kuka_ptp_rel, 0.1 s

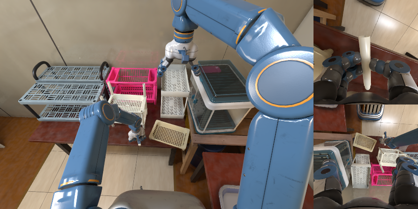R joints -18 34 13 62 -25 94 -61, 505 -58 622, 0 0 -100, 0 100 0, 115, tips 0 -72 116, 15 70 117, -15 70 117. L joints 10 81 3 74 -48 31 -33, 526 158 49, 0 0 -100, -41 91 0, 11, tips 0 17 105, 15 -16 109, -15 -16 109. Torso joints 195. Camera 60 4 918, 67 3 -74, 5 -100 0

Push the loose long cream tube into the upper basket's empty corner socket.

R: PTP_REL {A1 0.41, A2 -0.02, A3 -0.07, A4 0.35, A5 0.76, A6 -0.54, A7 0.99}
R: SET_thumb({thumb_x 0.0, thumb_y 2.0, thumb_z 0.0})
R: SET_index({index_x 0.0, index_y -2.5, index_z 0.0})
R: SET_middle({middle_x 0.0, middle_y -2.5, middle_z 0.0})
L: PTP_REL {A1 0.80, A2 -0.69, A3 0.84, A4 0.51, A5 0.67, A6 0.12, A7 -0.28}
L: GRIP(0.0)
